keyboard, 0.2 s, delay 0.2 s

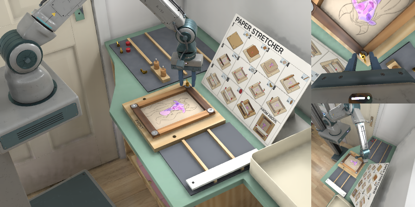R 54 1010 1312, 0 100 0, -97 0 23, 34. Base. Camera 1065, -4 64 76, 100 7 0

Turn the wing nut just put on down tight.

> a4 r8 s1
